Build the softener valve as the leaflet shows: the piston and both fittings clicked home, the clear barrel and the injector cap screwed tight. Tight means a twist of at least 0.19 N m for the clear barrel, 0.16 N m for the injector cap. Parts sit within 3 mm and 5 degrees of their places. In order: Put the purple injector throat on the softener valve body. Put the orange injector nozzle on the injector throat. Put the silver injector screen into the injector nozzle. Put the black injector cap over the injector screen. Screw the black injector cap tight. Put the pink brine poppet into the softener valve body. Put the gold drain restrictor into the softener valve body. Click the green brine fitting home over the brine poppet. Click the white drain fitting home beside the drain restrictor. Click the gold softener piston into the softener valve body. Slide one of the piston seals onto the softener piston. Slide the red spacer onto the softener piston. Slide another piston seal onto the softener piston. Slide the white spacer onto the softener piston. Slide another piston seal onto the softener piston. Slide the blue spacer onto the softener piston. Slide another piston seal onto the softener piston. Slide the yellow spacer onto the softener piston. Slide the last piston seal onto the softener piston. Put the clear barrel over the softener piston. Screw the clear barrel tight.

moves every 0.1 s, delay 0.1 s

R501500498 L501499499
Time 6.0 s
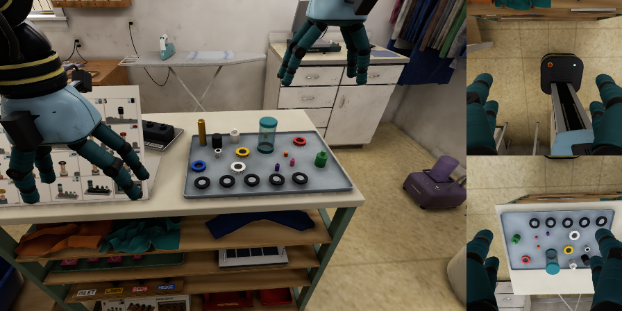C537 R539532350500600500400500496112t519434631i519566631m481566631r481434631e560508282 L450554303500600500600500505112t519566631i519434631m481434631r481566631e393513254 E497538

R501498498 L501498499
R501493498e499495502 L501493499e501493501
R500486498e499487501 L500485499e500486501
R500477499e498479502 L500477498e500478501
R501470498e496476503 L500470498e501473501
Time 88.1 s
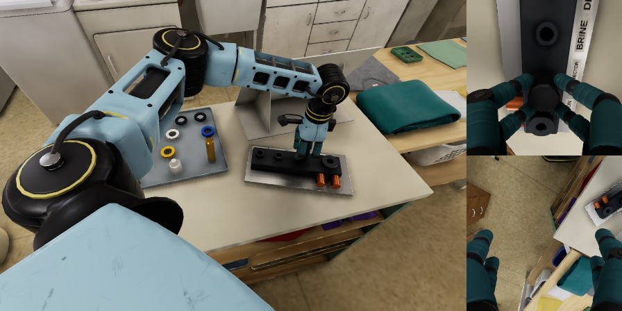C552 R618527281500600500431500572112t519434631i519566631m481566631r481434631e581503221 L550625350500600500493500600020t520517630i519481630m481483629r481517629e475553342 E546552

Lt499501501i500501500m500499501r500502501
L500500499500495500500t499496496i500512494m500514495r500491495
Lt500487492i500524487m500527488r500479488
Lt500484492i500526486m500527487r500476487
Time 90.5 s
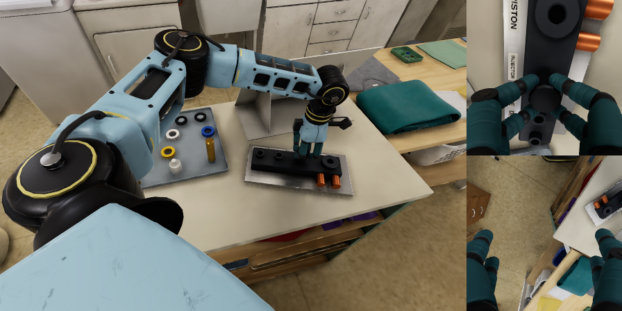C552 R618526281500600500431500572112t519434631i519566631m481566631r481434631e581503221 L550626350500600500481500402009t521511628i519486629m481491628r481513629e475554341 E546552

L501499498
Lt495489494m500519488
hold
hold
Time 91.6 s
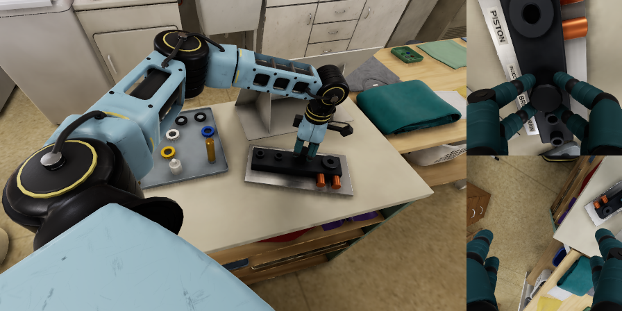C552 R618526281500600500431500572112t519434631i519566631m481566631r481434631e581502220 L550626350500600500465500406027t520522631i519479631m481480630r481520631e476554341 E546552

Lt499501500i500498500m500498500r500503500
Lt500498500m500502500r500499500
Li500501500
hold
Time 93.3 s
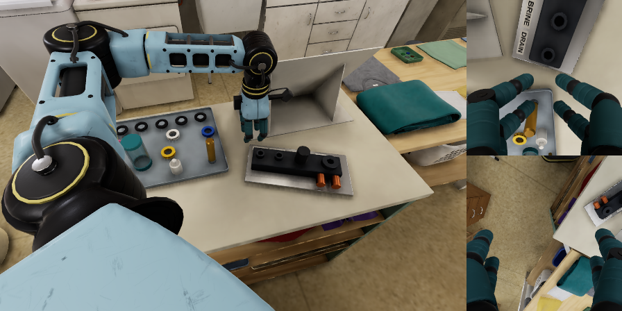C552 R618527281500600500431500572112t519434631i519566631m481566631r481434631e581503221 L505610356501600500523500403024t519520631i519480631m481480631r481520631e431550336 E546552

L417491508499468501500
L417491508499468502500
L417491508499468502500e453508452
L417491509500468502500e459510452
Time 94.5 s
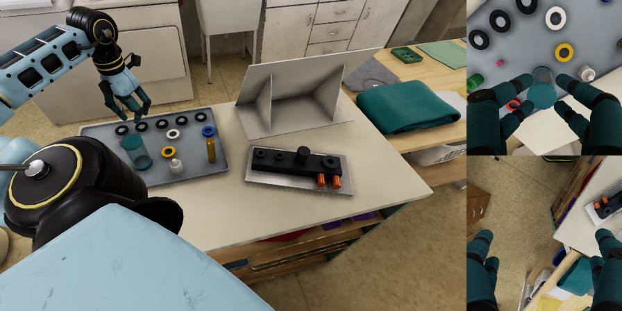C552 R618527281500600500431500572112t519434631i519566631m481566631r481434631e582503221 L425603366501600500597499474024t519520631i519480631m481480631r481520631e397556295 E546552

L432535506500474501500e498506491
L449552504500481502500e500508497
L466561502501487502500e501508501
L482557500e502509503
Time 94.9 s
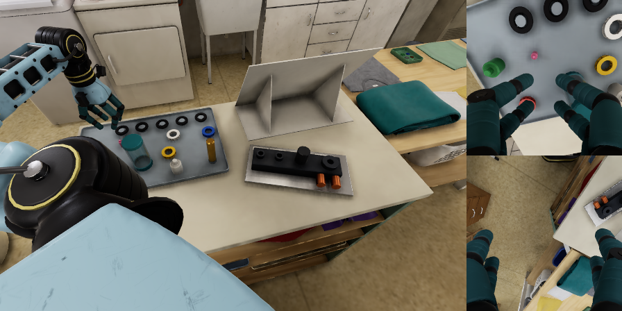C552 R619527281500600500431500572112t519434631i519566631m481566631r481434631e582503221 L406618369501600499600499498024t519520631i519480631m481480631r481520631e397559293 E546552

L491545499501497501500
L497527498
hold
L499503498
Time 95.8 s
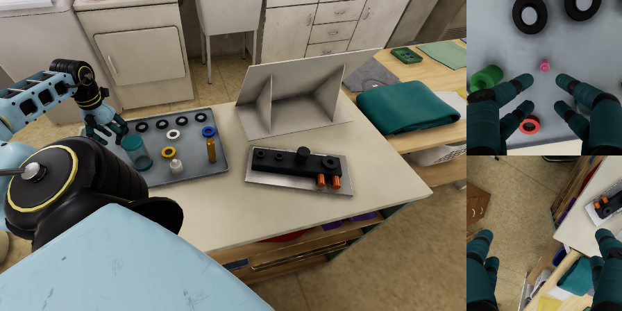C552 R619527281500600500431500572112t519434631i519566631m481566631r481434631e582503221 L404630369500600500600500501024t519520631i519480631m481480631r481520631e397561294 E546552

L501529500
L501526500t500495500i500505500m500505500r500495500
L500517499t500490500
Lt500495500i500505500m500505500r500495500
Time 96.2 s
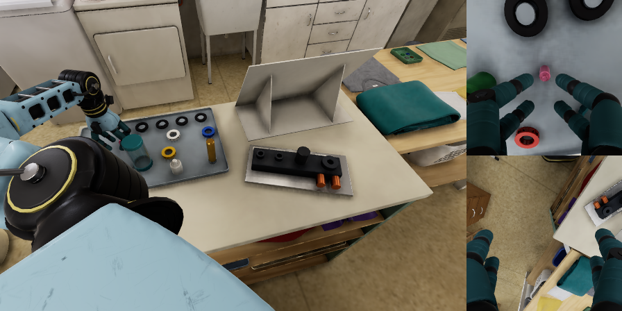C552 R619527281500600500431500572112t519434631i519566631m481566631r481434631e582503221 L404640369500600500600500501020t519518631i519482631m481482631r481518631e398562296 E546552

Lt500495500i500505500m500505500r500495500
Lt500497500i500505500m500505500r500495500
Lt500499500i500502500m500502500r500499500
Lt500496498i500507497m500506497r500494497
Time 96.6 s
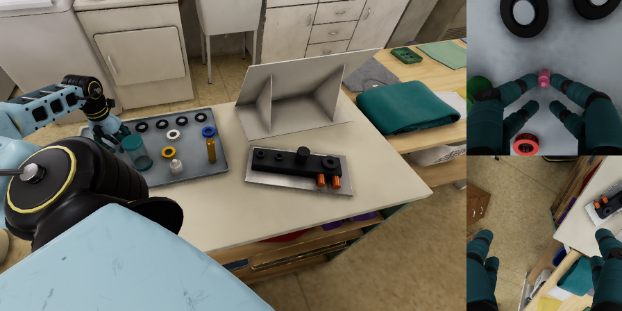C552 R619527281500600500431500572112t519434631i519566631m481566631r481434631e582503221 L404641369500600500600500501011t519513631i519486632m481487631r481513631e398562296 E546552

Lt500492496i500513494m500511495r500489495
L500497499t500490495i500516492m500514493r500486493
L501486499i500515493m500510495r500490495e499501497
L501471498t500490496i500516493m500509496r500492496e497498492
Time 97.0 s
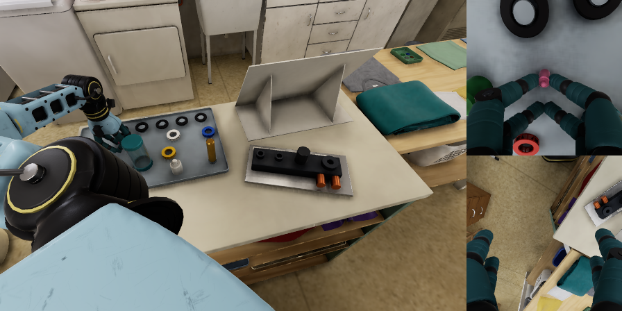C552 R619527281500600500431500572112t519434631i519566631m481566631r481434631e582503221 L404641369500600500600500501008t519512630i519487631m481494628r481506628e398562296 E546552

L502451497e496495492
L504436496e495489489
L512427492500502500500e496489492
L523428488500504500500e497490493
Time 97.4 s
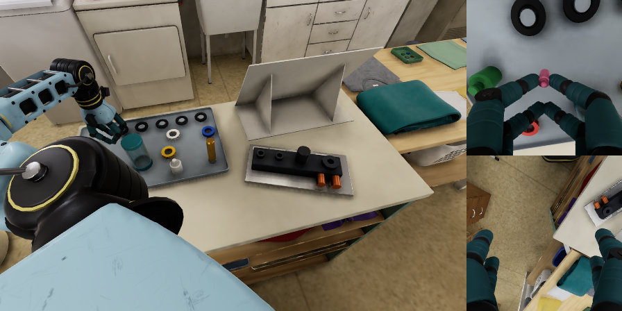C552 R619526281500600500431500572112t519434631i519566631m481566631r481434631e582503221 L405624369500600501600500501008t519512630i519487631m481494628r481506628e396559292 E546552

L539441480499507500500e497493491
L554458473499509500500e498495494
L565479468499511500500e499498496
L572495467499513500500e500500501
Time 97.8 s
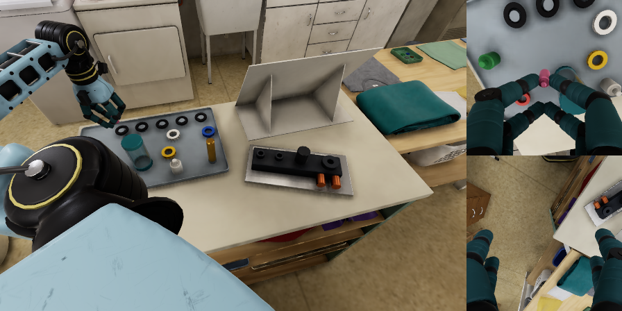C552 R619527281500600500431500572112t519434631i519566631m481566631r481434631e582503221 L418606363500600501600500493008t519512630i519487631m481494628r481506628e395557289 E546552

L575506469499513500500e503501511
L577511471499513499500e505498520
L579511475499513499500e509497532
L580512478499514499500e514497542
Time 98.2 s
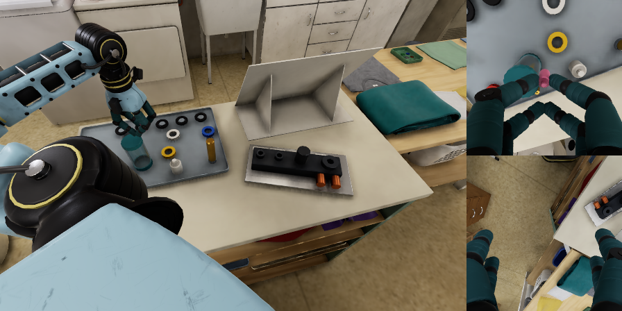C552 R618527281500600500431500572112t519434631i519566631m481566631r481434631e582503221 L443608354499600501598501478008t519512630i519487631m481494628r481506628e396557294 E546552

L581511482499514499500
L581511485499514499500
L581511488499513499500
L582512490500513499500
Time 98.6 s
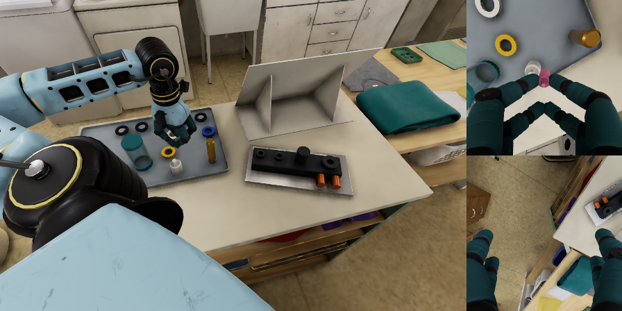C552 R618527281500600500431500572112t519434631i519566631m481566631r481434631e582503221 L469612348499600500593501463008t519512630i519487631m481494628r481506628e405554313 E546552

L582512493500513498500
L583511496500514498500
L583511498500514498500
L582511500500514499500
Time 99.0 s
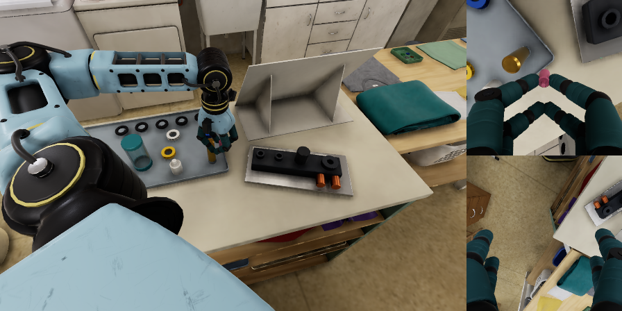C552 R618527281500600500431500572112t519434631i519566631m481566631r481434631e582503220 L496616347499600500586501450008t519512630i519487631m481494628r481506628e425550333 E546552

L580511503501513499500
L576510504501512499500e576497524
L563508503501510498500e564498515
L547506502501507498500e548499508
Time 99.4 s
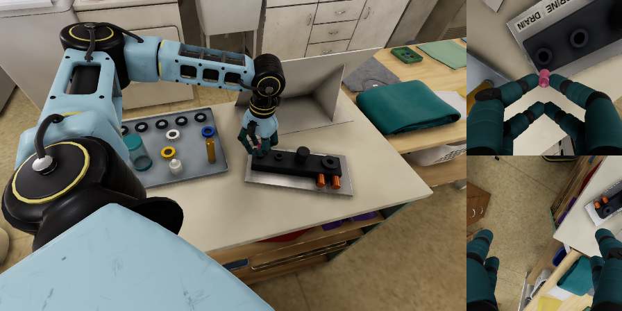C552 R618527281500600500431500572112t519434631i519566631m481566631r481434631e581502220 L521620348498600500578501438008t519512630i519487631m481494628r481506628e449549342 E546552

L527503501e527498503
L513501500e514501502
Le505500500
hold
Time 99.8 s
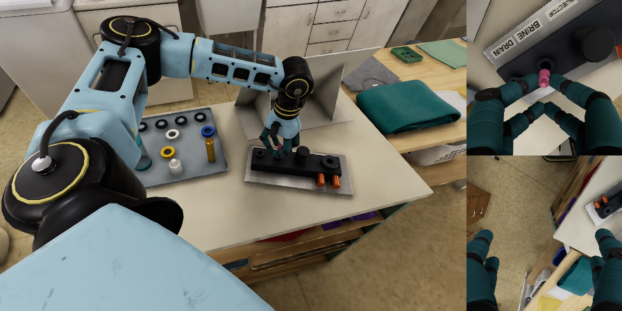C552 R618527281500600500431500572112t519434631i519566631m481566631r481434631e581502220 L530621349499600500575501434008t519512630i519487631m481494628r481506628e456549343 E546552

hold
L500499499
L500503499500501501500
L500511499501501503500
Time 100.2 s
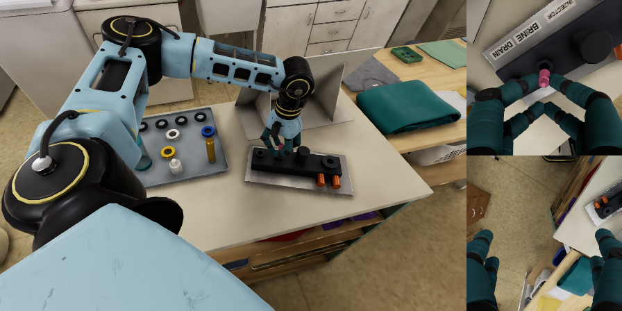C552 R618527281500600500431500572112t519434631i519566631m481566631r481434631e581503221 L531621349500600500575500434008t519512630i519487631m481494628r481506628e456549343 E546552

L500516498502500504500
L501517498
L501515498
L500513499
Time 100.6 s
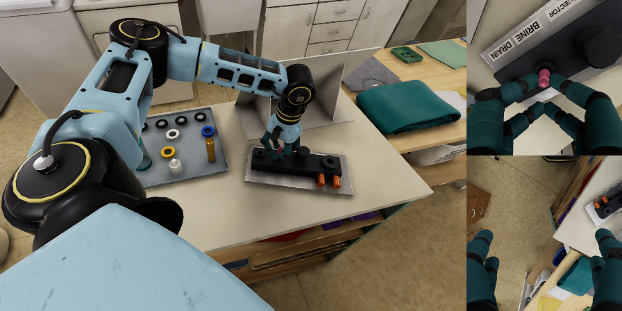C552 R618527281500600500431500572112t519434631i519566631m481566631r481434631e581503221 L531626349496600502575504434008t519512630i519487631m481494628r481506628e459550343 E546552

L499511499
hold
hold
hold
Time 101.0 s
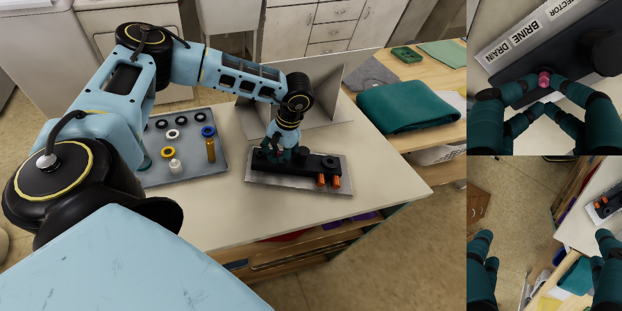C552 R618527281500600500431500572112t519434631i519566631m481566631r481434631e581503221 L531629349496600502575504434008t519512630i519487631m481494628r481506628e460551343 E546552

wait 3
Lt500495498i500508497m500504498r500496498
Lt500501500i500501500m500501500r500501500
Lt500502500i500498500m500498500r500502500
Lt500504500i500496500m500496500r500504500
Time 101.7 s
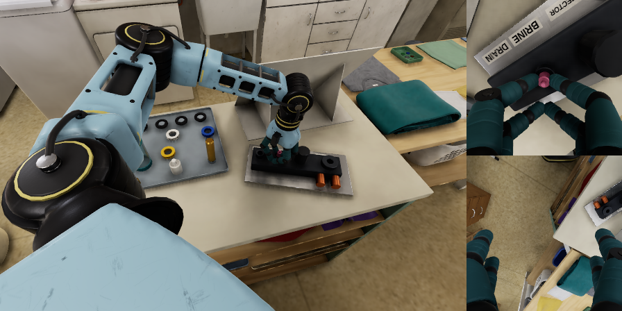C552 R618527281500600500431500572112t519434631i519566631m481566631r481434631e581503221 L531629349496600502575504434011t519513630i519486631m481494628r481508628e460551343 E546552

Lt500505500i500494500m500492501r500506501
Lt500505500m500491502r500508502
Li500497500m500491502r500508502
Lr500506502
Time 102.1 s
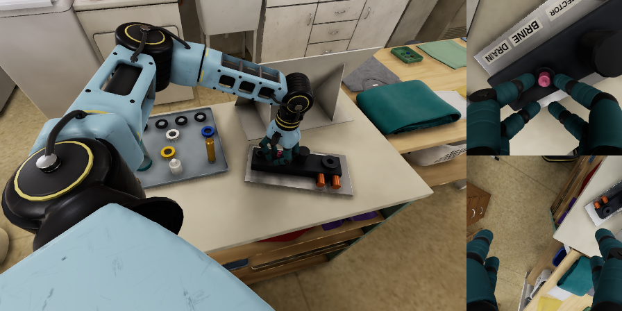C552 R618527281500600500431500572112t519434631i519566631m481566631r481434631e581503221 L531629349496600502575504434022t519519630i519481631m481485630r481515630e460551343 E546552

L500492498m500496501
L500480498t500500501r500503501
L491468497500496500500
L475461495500488500500
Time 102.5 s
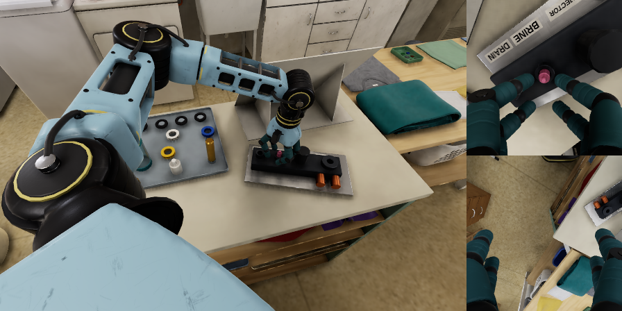C552 R618527281500600500431500572112t519434631i519566631m481566631r481434631e581503220 L530624349497600502576504435022t519519631i519481631m481482631r481519631e458550343 E546552

L457467493500479500500t500501500i500499500m500498500r500502500
L443482491499472500500
L436496489499469500500r500501500
L434506489499467500500
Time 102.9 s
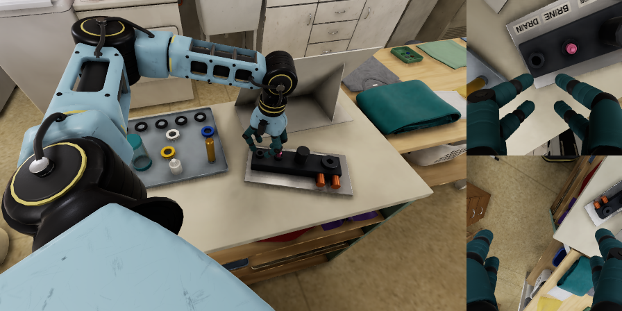C552 R618526281500600500431500572112t519434631i519566631m481566631r481434631e581503221 L515617347497600501590503457024t519520631i519480631m481480631r481520631e441549340 E546552

L433509489499467500500
L433511488499467500500
L433511488499467500500
L433511487500466500500
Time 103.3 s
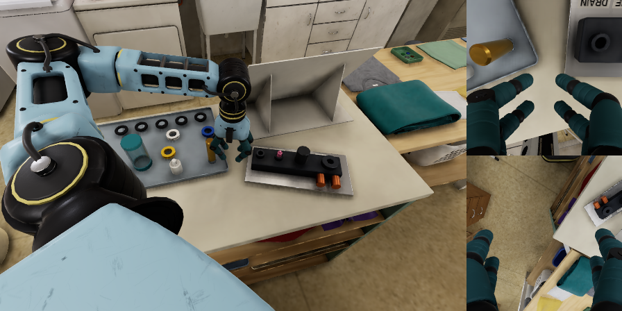C552 R618527281500600500431500572112t519434631i519566631m481566631r481434631e581503221 L493620344498600500600502493024t519520631i519480631m481480631r481520631e420552329 E546552

L433511488500466500500e449509446
L433511488500466501500e452509441
L433511488500467500500e459509436
L433511487500467500500
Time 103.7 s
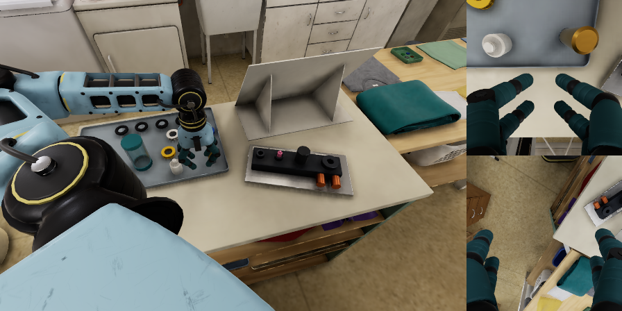C552 R618527281500600500431500572112t519434631i519566631m481566631r481434631e582503221 L471623340500600499595501531024t519520631i519480631m481480631r481520631e403554309 E546552

L433511488500467500500
L433510488500466501500e478498433
L434510488500467501500e485497436
L436510488500468501500e490490443
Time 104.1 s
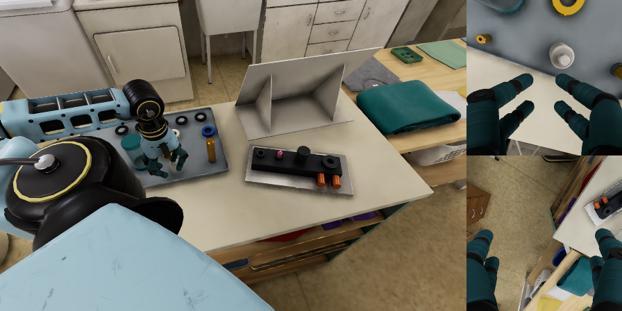C552 R618527281500600500431500572112t519434631i519566631m481566631r481434631e582503221 L449627337500600499577500564024t519520631i519480631m481480631r481520631e394554287 E546552

L443509489500472501500e495480457
L455507492501478501500e498474472
L470504495501485501500e500478486
L484502497e500487493
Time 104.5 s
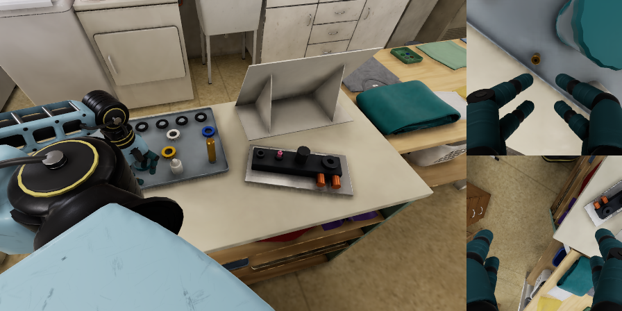C552 R619527281500600500431500572112t519434631i519566631m481566631r481434631e582503221 L433630335500600500556500583024t519520631i519480631m481480631r481520631e393548275 E546552

Le500494498
hold
L500499498500500500500
hold
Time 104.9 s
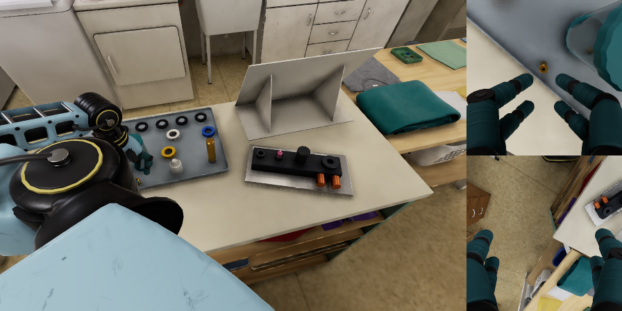C552 R618527281500600500431500572112t519434631i519566631m481566631r481434631e582503221 L431630334500600500554500584024t519520631i519480631m481480631r481520631e393546274 E546552

L500501498
L500512498500501500500e501493511
L500523498e502486521
L500529498500501500500e503484527
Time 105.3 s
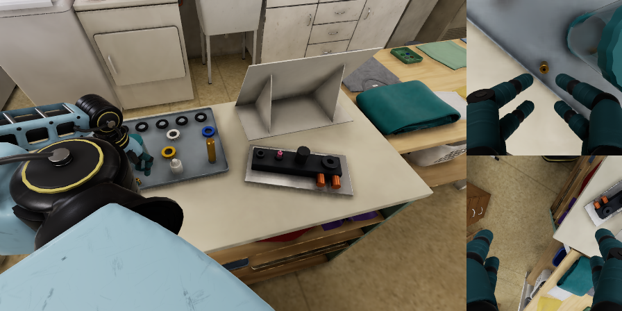C552 R618527281500600500431500572112t519434631i519566631m481566631r481434631e582503222 L431634334500600500554500584024t519520631i519480631m481480631r481520631e394544277 E546552

L501526498500501500500t500495500i500505500m500505500r500494500e503491524
L500517497m500510500r500490500e502496514
Lt500495500i500505500r500495500
Lt500495500i500505500m500504500r500495500
